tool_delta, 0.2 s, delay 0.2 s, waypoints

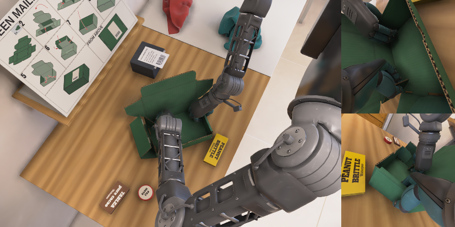R 80 1116 503, 3 99 10, -94 6 -35, 5, tips 16 37 123, 22 56 124, 5 57 123, -12 57 120. L -102 1101 461, -63 77 9, -53 -35 -77, 0, tips 15 -38 123, 24 -53 125, 6 -51 124, -10 -43 56. Base. Camera 1138, -4 91 42, 100 4 0

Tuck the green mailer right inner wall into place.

R499501501501500500495t503528487i499488495m500497499r500498500 L503500499500502501501t500502500i500498500m500498500r500500500 B500500500
